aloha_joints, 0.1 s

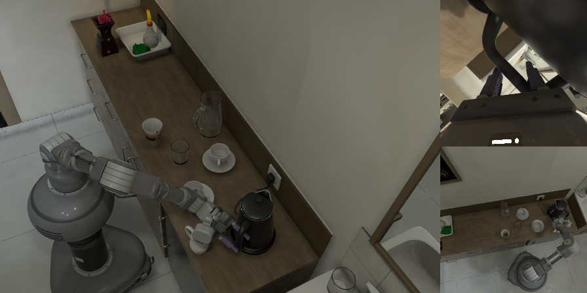R joints 115 63 39 96 27 -54 -9, -15 -716 135, -28 -89 -36, 69 -45 57, 51. Torso joints 78. Camera -773 -796 1530, 63 16 -76, 30 -95 6
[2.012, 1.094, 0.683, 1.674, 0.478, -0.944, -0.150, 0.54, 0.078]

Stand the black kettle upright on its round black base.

[2.029, 1.092, 0.703, 1.690, 0.459, -0.945, -0.109, 0.48, 0.078]
